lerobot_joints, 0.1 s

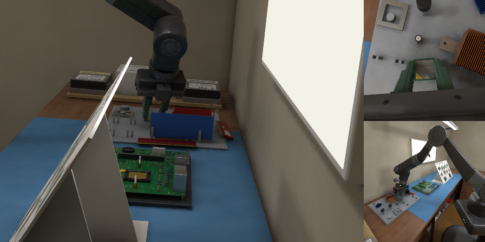R joints 13 55 64 32 62 -100, 664 -93 800, 14 44 -89, 95 -31 0, 31. Torso joints 379. Base. Camera -111 -1315 1171, 56 79 -26, 83 -56 7
{"j1.pos": 13.2, "j2.pos": 54.9, "j3.pos": 64.0, "j4.pos": 31.5, "j5.pos": 62.4, "j6.pos": -100.0, "grip.pos": 28, "t1.pos": 379.2, "forward.pos": 0.0, "left.pos": 0.0, "turn_left.pos": 0.0}

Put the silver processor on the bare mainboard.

{"j1.pos": 13.9, "j2.pos": 49.9, "j3.pos": 68.0, "j4.pos": 29.7, "j5.pos": 62.0, "j6.pos": -94.3, "grip.pos": 15, "t1.pos": 379.2, "forward.pos": -0.1, "left.pos": 0.0, "turn_left.pos": 0.0}
